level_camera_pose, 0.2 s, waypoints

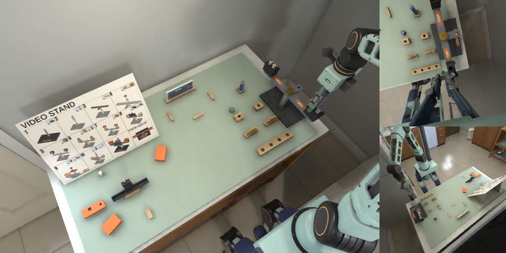R 452 745 497, -1 100 0, 86 1 52, 13. Base. Camera 987, 0 88 47, 100 0 0
R613686374499600500586501552013 B500500500

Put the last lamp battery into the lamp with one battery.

R619687379500600500586500552000
